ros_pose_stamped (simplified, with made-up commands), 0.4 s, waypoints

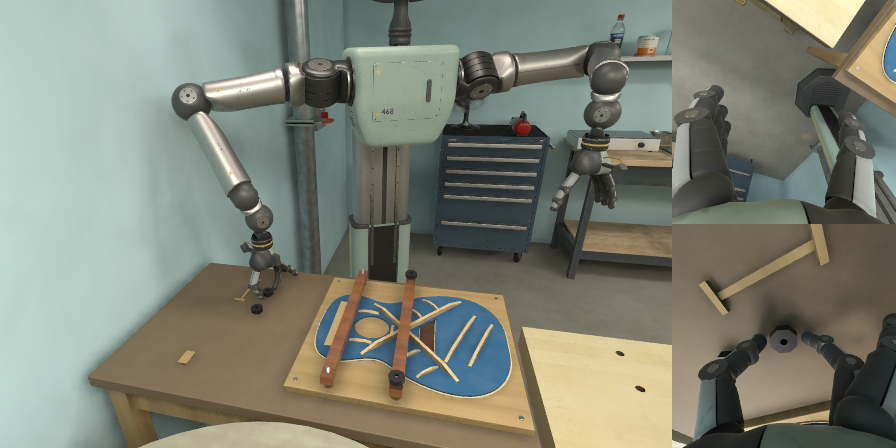R 211 -438 21, 0 0 -100, -72 70 0, 40, tips 0 -30 144, 23 102 129, 0 28 146, -23 102 130. L 371 414 276, -1 1 -100, 0 -100 -1, 126, tips 0 76 145, 23 -74 147, 0 -74 147, -23 -74 147. Base. Camera 1226 -391 670, -90 15 -41, 17 98 -3
right_pose: {position: {x: 0.2108, y: -0.4376, z: 0.0206}, orientation: {x: 0.388, y: -0.922, z: -0.001, w: 0.002}}
right_gripper: {position: 0.0403}
right_thumb: {thumb_x: 0.0000, thumb_y: -0.0298, thumb_z: 0.1445}
right_index: {index_x: 0.0230, index_y: 0.1024, index_z: 0.1289}
right_middle: {middle_x: 0.0000, middle_y: 0.0282, middle_z: 0.1464}
right_ring: {ring_x: -0.0230, ring_y: 0.1020, ring_z: 0.1295}
left_pose: {position: {x: 0.3706, y: 0.4135, z: 0.2761}, orientation: {x: -1.000, y: 0.000, z: 0.004, w: 0.003}}
left_gripper: {position: 0.1261}
left_thumb: {thumb_x: 0.0000, thumb_y: 0.0757, thumb_z: 0.1449}
left_index: {index_x: 0.0230, index_y: -0.0741, index_z: 0.1465}
left_middle: {middle_x: 0.0000, middle_y: -0.0741, middle_z: 0.1465}
left_ring: {ring_x: -0.0230, ring_y: -0.0741, ring_z: 0.1465}
base: {forward: 0.0000, left: 0.0000, turn_left: 0.000}

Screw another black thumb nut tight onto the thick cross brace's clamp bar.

right_pose: {position: {x: 0.2111, y: -0.4377, z: 0.0207}, orientation: {x: 0.388, y: -0.922, z: 0.002, w: 0.004}}
right_gripper: {position: 0.0262}
right_thumb: {thumb_x: 0.0000, thumb_y: -0.0230, thumb_z: 0.1444}
right_index: {index_x: 0.0230, index_y: 0.1025, index_z: 0.1288}
right_middle: {middle_x: 0.0000, middle_y: 0.0205, middle_z: 0.1464}
right_ring: {ring_x: -0.0230, ring_y: 0.1022, ring_z: 0.1293}
left_pose: {position: {x: 0.3707, y: 0.4139, z: 0.2760}, orientation: {x: -1.000, y: 0.000, z: 0.001, w: 0.001}}
base: {forward: -0.0004, left: -0.0001, turn_left: 0.000}
